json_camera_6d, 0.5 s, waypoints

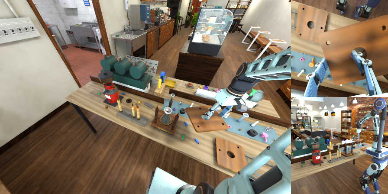R 399 108 560, 1 72 69, -99 8 -7, 71. Base. Head 25 44. Camera 724, 0 -72 -69
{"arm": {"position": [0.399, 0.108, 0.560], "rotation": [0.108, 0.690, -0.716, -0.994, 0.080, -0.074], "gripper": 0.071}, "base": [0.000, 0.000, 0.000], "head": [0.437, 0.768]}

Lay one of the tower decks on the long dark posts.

{"arm": {"position": [0.250, 0.045, 0.602], "rotation": [-0.334, 0.657, -0.676, -0.942, -0.235, 0.238], "gripper": 0.060}, "base": [0.000, 0.000, 0.000], "head": [0.437, 0.768]}
